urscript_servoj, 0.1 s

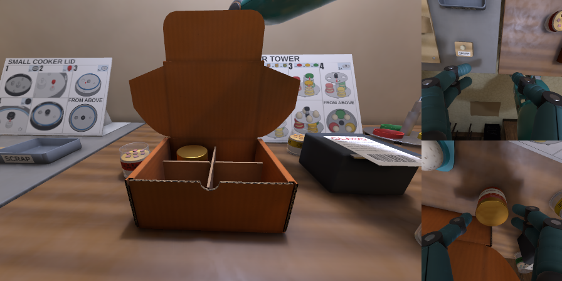R joints 107 30 -89 55 111 -92 117, 544 -69 74, -20 -6 -98, 32 -95 -1, 61, tips 0 -40 146, 12 39 146, -12 38 147. L joints 99 101 -69 119 -69 95 -49, 365 358 204, 1 0 -100, -1 -100 0, 62, tips 0 40 145, 12 -39 146, -12 -39 147. Torso joints 468. Base. Head 2 21. Camera 200 3 177, 93 3 -36, 3 -100 0
servoj([1.8591, 0.5198, -1.5610, 0.9611, 1.9338, -1.6140, 2.0352]) # right
rq_move(131) # right
set_thumb([0.000, -0.040, 0.146]) # right
set_index([0.012, 0.039, 0.146]) # right
set_middle([-0.012, 0.038, 0.147]) # right
servoj([1.7325, 1.7688, -1.2103, 2.0693, -1.1998, 1.6529, -0.8551]) # left
rq_move(130) # left
set_thumb([0.000, 0.040, 0.145]) # left
set_index([0.012, -0.039, 0.146]) # left
set_middle([-0.012, -0.039, 0.147]) # left
set_torso([0.468])
set_base([0.000, 0.000, 0.0000])
set_head([0.0274, 0.3660])

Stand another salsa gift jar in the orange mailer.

servoj([1.8440, 0.5156, -1.5623, 0.9629, 1.9236, -1.5995, 2.0366]) # right
rq_move(130) # right
set_middle([-0.012, 0.039, 0.147]) # right
rq_move(129) # left
